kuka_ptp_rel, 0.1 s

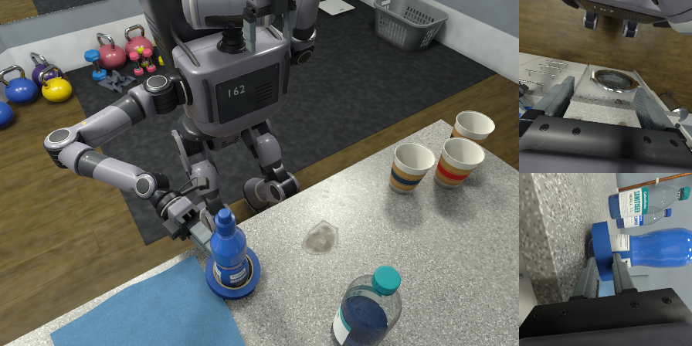R joints 86 78 -83 111 -137 24 -41, 580 -345 947, 94 26 -22, 21 6 98, 24. L joints 162 -6 -112 51 164 -115 60, 279 -15 1188, 0 0 -100, 0 100 0, 94. Torso joints 199. Camera 950 -457 1618, -56 34 -75, 53 85 -1

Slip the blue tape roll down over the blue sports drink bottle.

R: GRIP(40.5)
